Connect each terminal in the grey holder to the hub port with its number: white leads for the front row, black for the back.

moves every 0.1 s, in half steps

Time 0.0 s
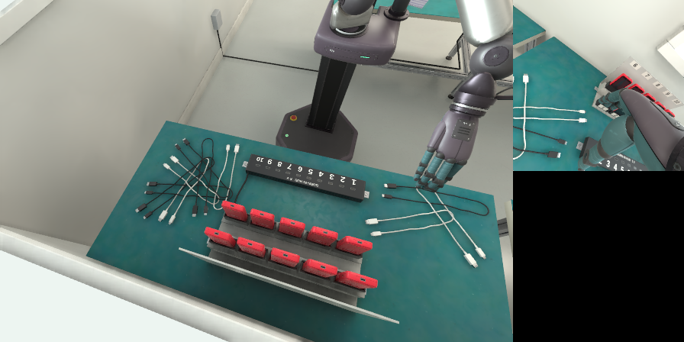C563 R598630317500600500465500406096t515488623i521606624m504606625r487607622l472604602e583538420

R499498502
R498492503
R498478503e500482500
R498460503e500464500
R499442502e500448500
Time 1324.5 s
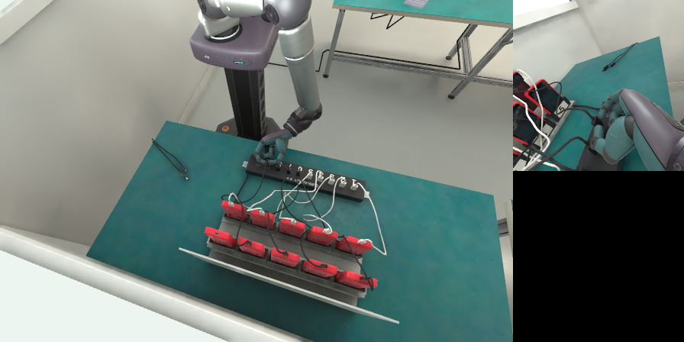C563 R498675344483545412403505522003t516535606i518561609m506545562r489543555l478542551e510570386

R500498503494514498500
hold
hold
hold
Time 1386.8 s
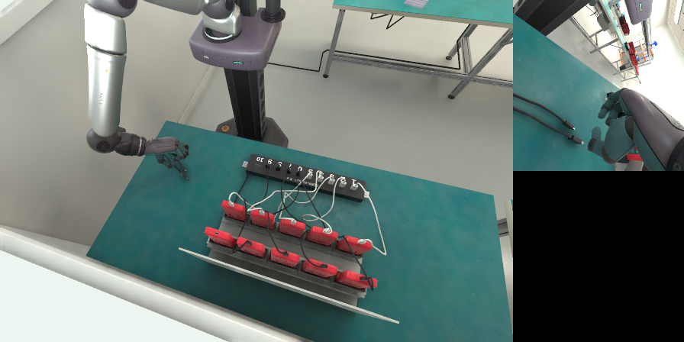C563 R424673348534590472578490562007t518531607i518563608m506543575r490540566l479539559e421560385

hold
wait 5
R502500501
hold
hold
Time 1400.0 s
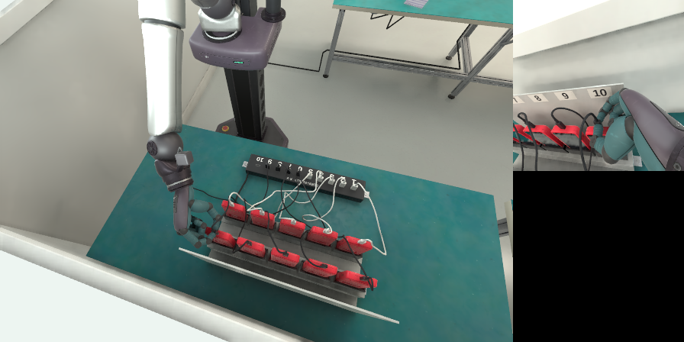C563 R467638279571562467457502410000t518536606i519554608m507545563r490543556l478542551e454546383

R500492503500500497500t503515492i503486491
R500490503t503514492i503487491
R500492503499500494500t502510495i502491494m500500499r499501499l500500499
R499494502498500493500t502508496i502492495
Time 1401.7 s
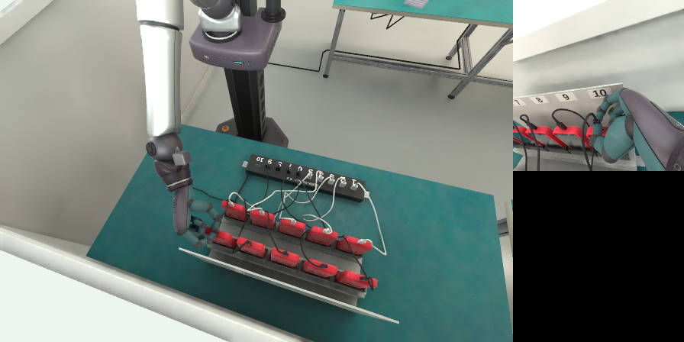C563 R467638279573560467457502410000t519537606i521553608m507545562r490543555l478542550e452546383

R498490503501500506500
R498496503502500507500
hold
hold
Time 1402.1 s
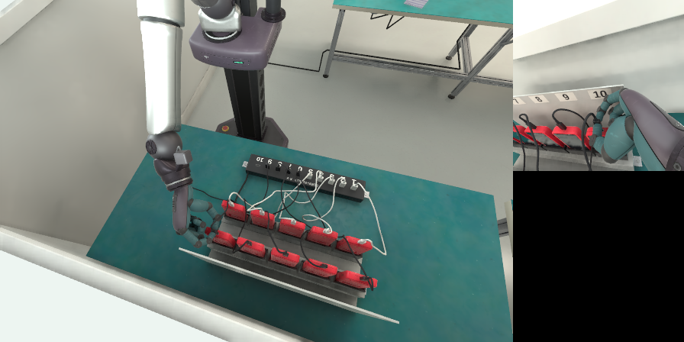C563 R467638279571562467457502410000t519537606i521553608m507545562r490543555l478542550e453545384

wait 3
R499498504
R499500504501500498500
R499502504
R499504502
R499506502
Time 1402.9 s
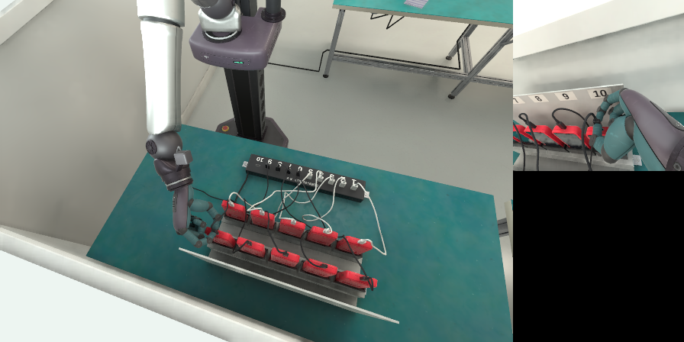C563 R467638280571562468457503410000t519537606i521553608m507545562r490543555l478542550e453545384

hold
R498504503
hold
hold
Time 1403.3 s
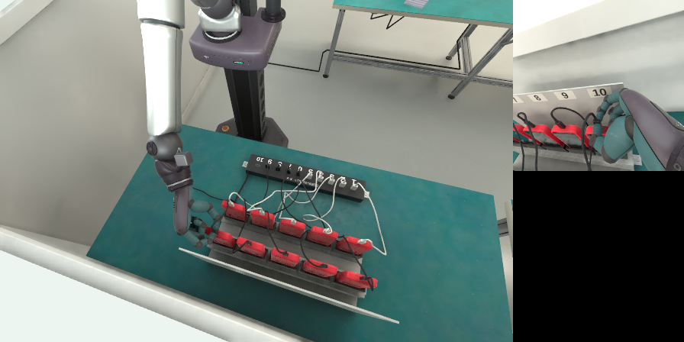C563 R467639280571562468457503410000t519537606i521553608m507545562r490543555l478542550e453546383

hold
hold
R499500504496500502500
R499500504490500503500
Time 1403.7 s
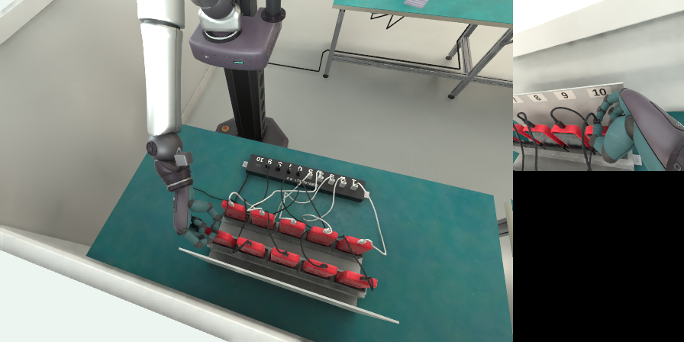C563 R467639280571562468457502410000t519537606i521553608m507545562r490543555l478542550e453546383

R499500504491494498500
R499502502494488495500t502510495i500490494m500500501
R497502500500488493500t502512493i500488492l500500501
R497502500506494492500t502514492i501487491
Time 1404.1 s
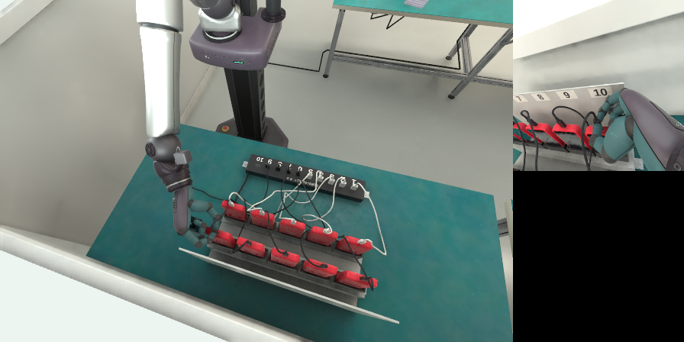C563 R467639280573560468461500408000t519536606i520554608m507545563r490543555l478542550e452547382

R499502502509506494500t502516491i502485490
R500500503512516497500t502518489i503484488
R500500503512520501500i503483488
R502500504511518506500
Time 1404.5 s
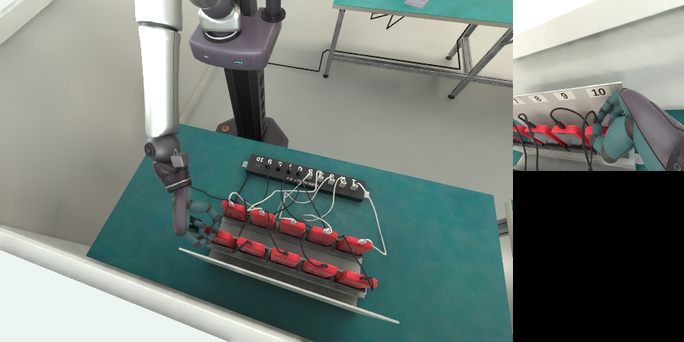C563 R467639279573560468456505410000t519536606i519554608m507545563r490543555l478542551e452546383

R500500503506510509500
R500502503502498511500
R500502503497486510500
R502502504496480509500
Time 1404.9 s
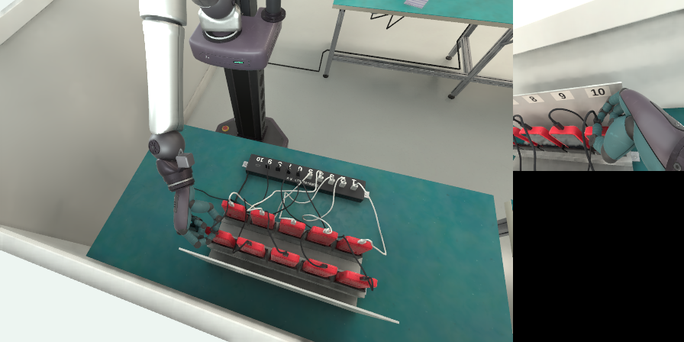C563 R467639279569564468454505411000t519536606i519554608m507545563r490543555l478542551e454545384

R502502504492480507500
R502502504490486503500
R499504504490498497500
R499504504492508494500
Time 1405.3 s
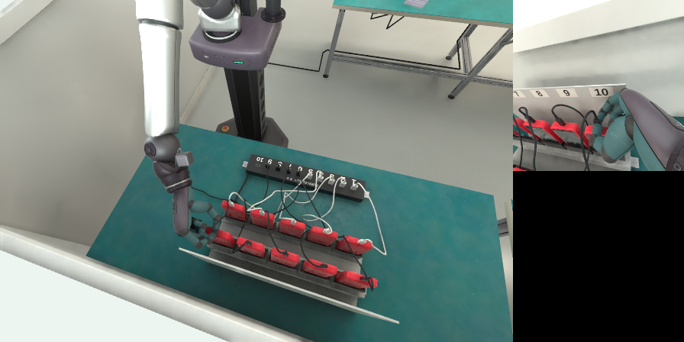C563 R467639280570565471462500408000t519536606i519554608m507545563r490543555l478542551e452546383

R499504504498512493500
R500504503505508494500
hold
R499504502
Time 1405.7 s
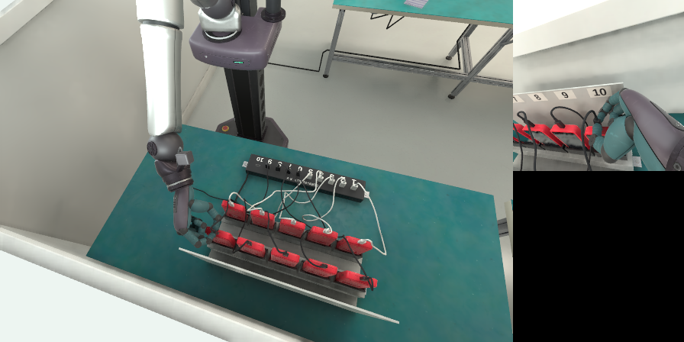C563 R467639280571562467457501410000t519536606i519554608m507545563r490543555l478542551e452546383

hold
hold
hold
R502502504498496503500
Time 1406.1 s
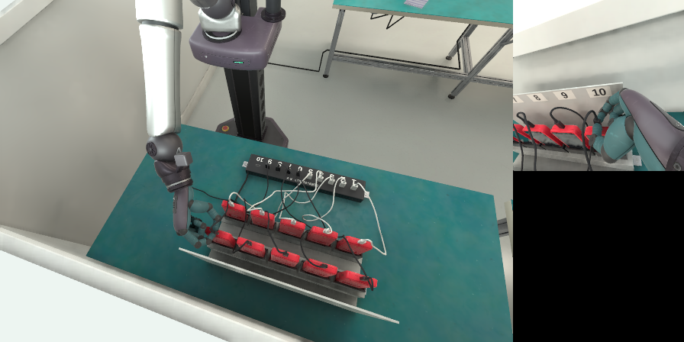C563 R467639279571562468457502410000t520536606i519554608m507545563r490543555l478542551e452546383

R502502504495490506500
R502502504491482508500
R502502504490478510500
R502502504490478510500
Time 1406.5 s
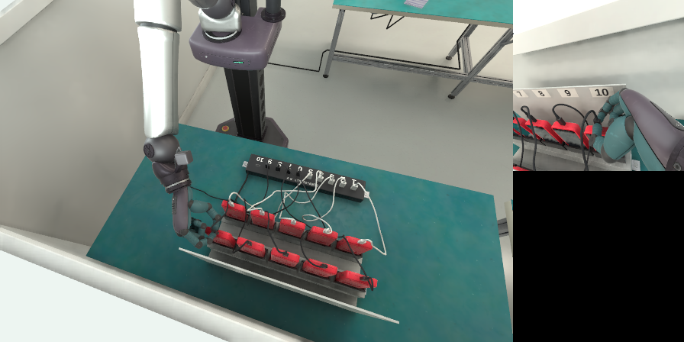C563 R467639280571564471465497406000t520536606i519554608m507545563r490543555l478542551e451547383

R502502504491482508500
R502502504495488506500
R502504504496492505500
hold
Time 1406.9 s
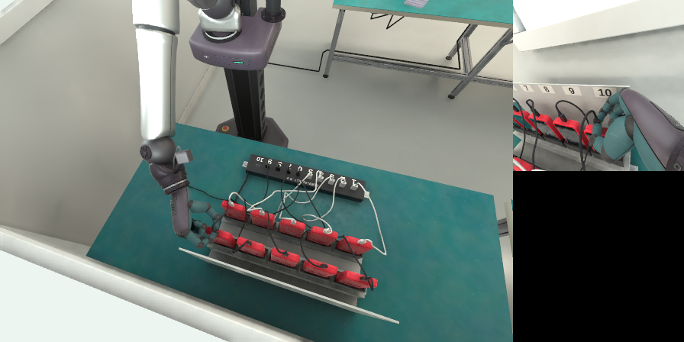C563 R467639280571566474471493404000t520537606i519554608m507545563r490543555l478542551e450548382

hold
R500504503
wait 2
R500504503500498500500
R500504503501496498500
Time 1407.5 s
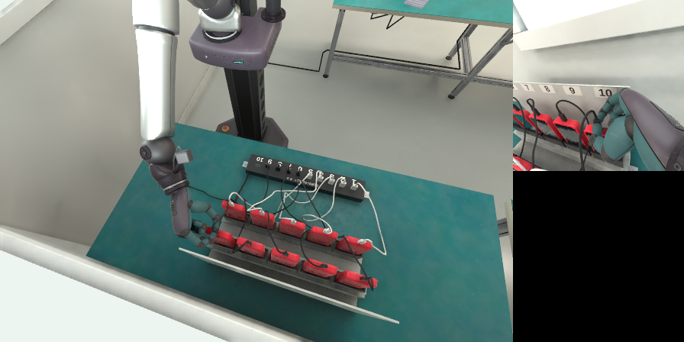C563 R467639280571566474472492404000t520536606i519554608m507545563r490543555l478542551e450548382

R499504502499496494500
R498506503499496492500t501518489i504483487
R499506502504494495500
R502506501506492502500
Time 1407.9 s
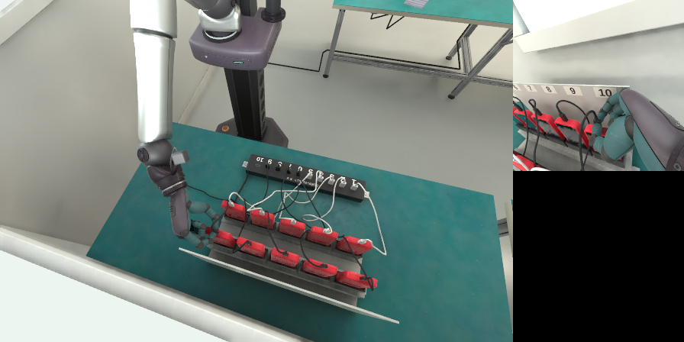C563 R467639280573564476474493404000t519536606i519554608m507545563r490543555l478542551e449549381

R502506501504496511500
R503506502501504513500
R504506505494510508500e501492506
R501508506493512500500
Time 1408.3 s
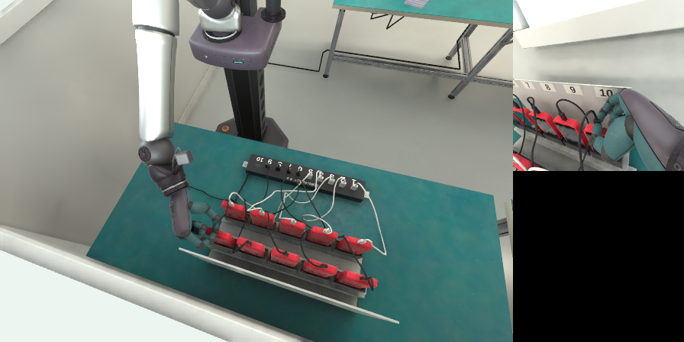C563 R467639280570567475474492404000t519536606i519554608m507545563r490543555l478542551e450548382

R499508504494506491500
R498508503499498487500
R500508503504496498500
R502508504507496508500
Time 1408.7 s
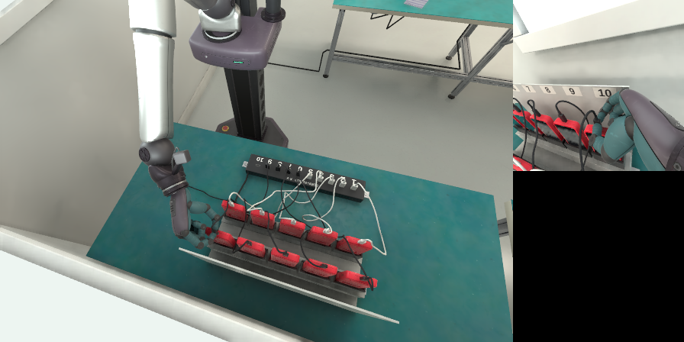C563 R467639280572564474473492404000t520536606i519554608m507545563r490543555l478542551e448549382

R502508504504498508500
R502508504500500503500
R500508503500500497500
hold
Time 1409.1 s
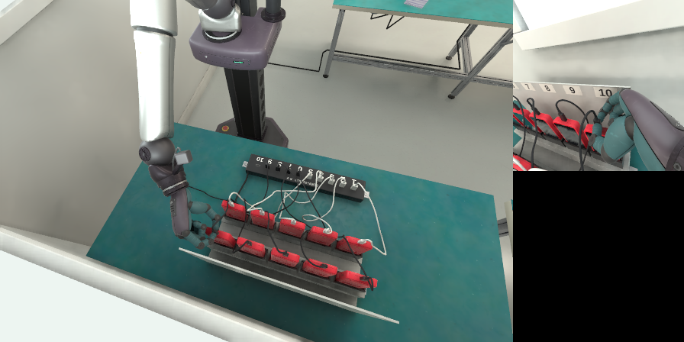C563 R467639280571566475473492404000t520536606i519554608m507545563r490543555l478542551e449549382

hold
hold
R499508504501500496500
R499508504499500492500t500518489
R499510504498500489500
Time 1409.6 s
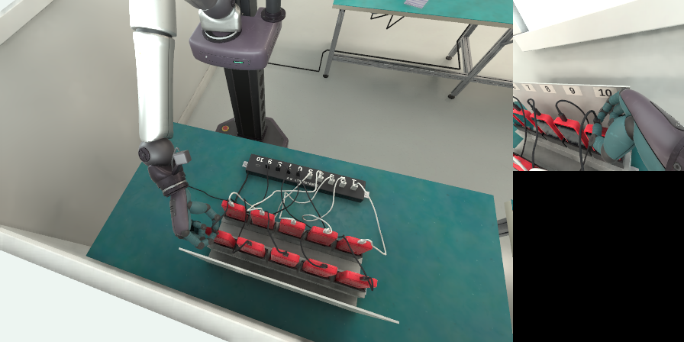C563 R467639280572564475473492404000t520536606i519554608m507545563r490543555l478542551e448549382

hold
R500510503502500501500
R502508504503500510500
R505508504504500518500
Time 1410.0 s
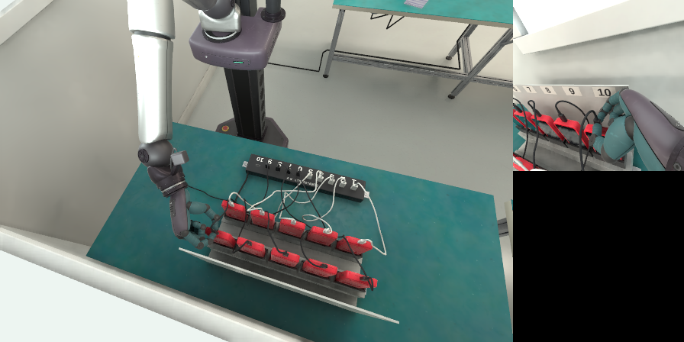C563 R467639280573563475473493404000t519536606i519554608m507545563r490543555l478542551e448550381

R505508504504500518500
R503508502503500510500
R500510503500500497500
R499510504498500486500
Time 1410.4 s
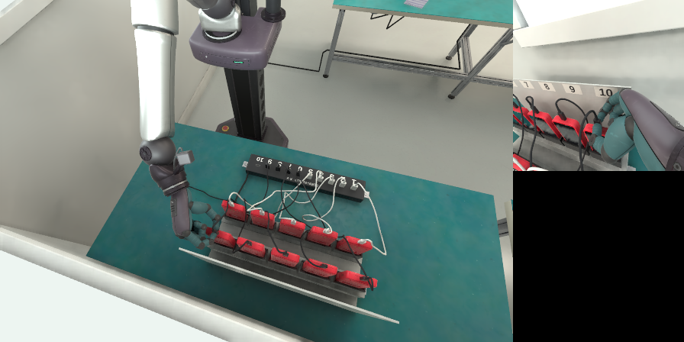C563 R467639280569568475473492404000t519536606i519554608m507545563r490543555l478542551e450548382

R496510505497500483500
R499510504499498492500
R502508504502500504500
R505508504505500514500
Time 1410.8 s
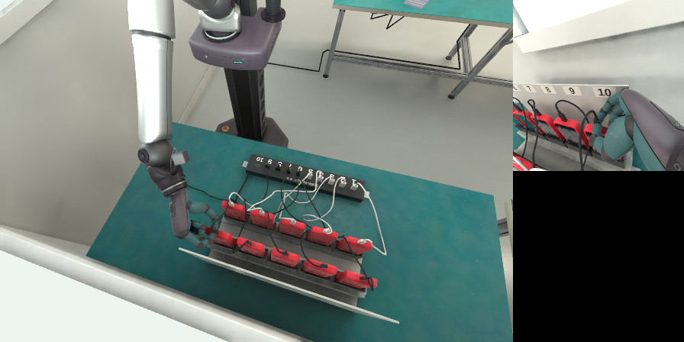C563 R467639280573563475473492404000t519536606i519554608m507545563r490543555l478542551e448550381

R505508504504500518500
R503508502503500510500
R500508503500500497500
hold
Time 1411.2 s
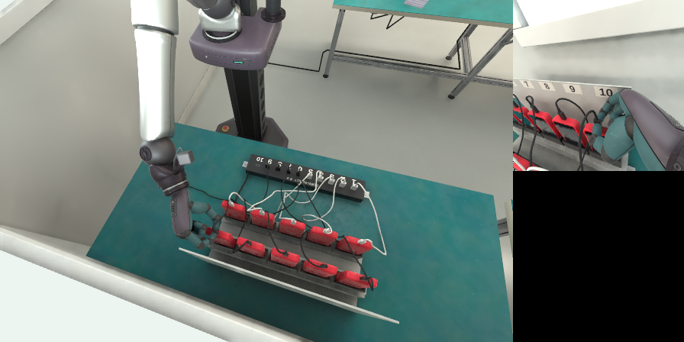C563 R467640280569568476474492404000t519536606i519554608m507545563r490543555l478542551e450548382

hold
hold
Rt499518489i504482487
hold
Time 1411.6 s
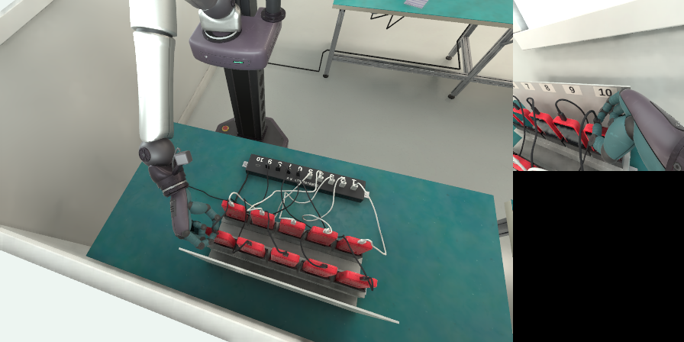C563 R467640280571566475473492404000t519536606i519554608m507545563r490543555l478542551e449549382

hold
R499510504500500493500
R499510504498500489500
R499510504500500493500
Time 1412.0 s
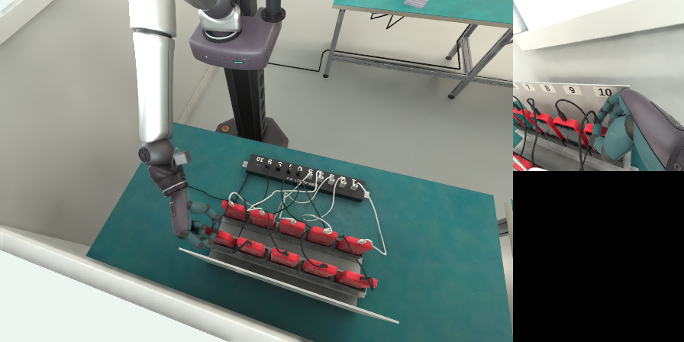C563 R467640280572564475473493404000t519536606i519554608m507545563r490543555l478542551e448549381

R502510504502500504500
R505510504504500515500
R505510504504500518500
R503510502503500510500
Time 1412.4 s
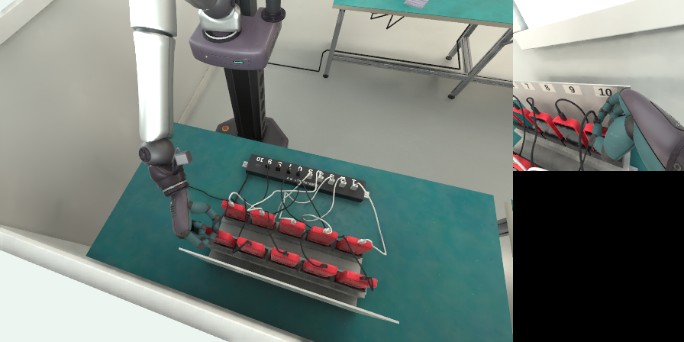C563 R467640280570567475474492404000t519536606i519554608m507545563r490543555l478542551e449549382

R500512503500500497500
R499512504498500486500
R496514505497500483500
R499512504499500492500
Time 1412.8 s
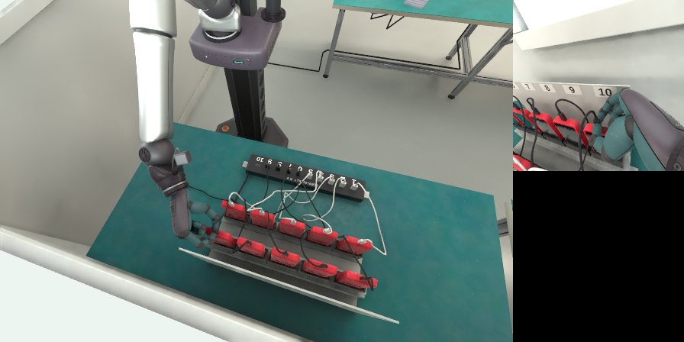C563 R467640280572564475473492404000t519536606i519554608m507545563r490543555l478542551e448550381

R502512504502500504500
R505512504505500514500
R505510504505500516500
R503512502503500510500
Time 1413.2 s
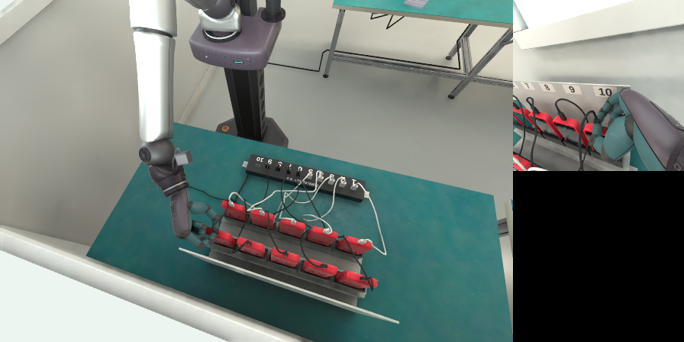C563 R467640280570567475474492404000t519536606i519554608m507545563r490543555l478542551e449549382

R500512503500500497500
R499510504
R499506504
hold
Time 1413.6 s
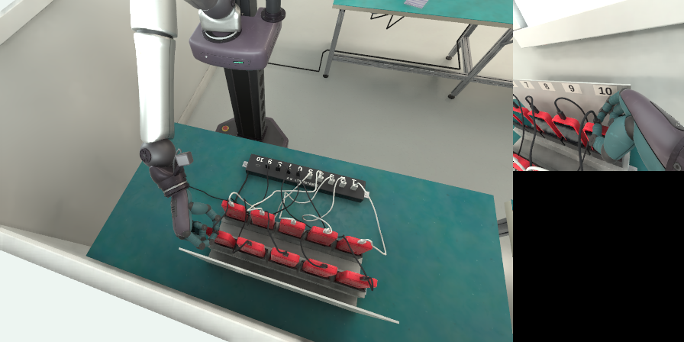C563 R467640280571566475474492404000t519536606i519554608m507545563r490543555l478542551e449549381

hold
R499506504501500496500t498518489i504482486
R499508504500500493500
R500508503504500495500
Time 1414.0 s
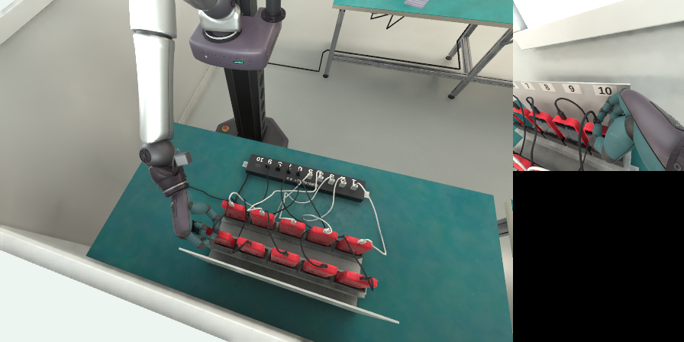C563 R467640280572565475473493404000t519536606i519554608m507545563r490543555l478542551e448550381

R500508503504500501500
R500508503504500508500
R500508503503500510500
R500508503502500504500
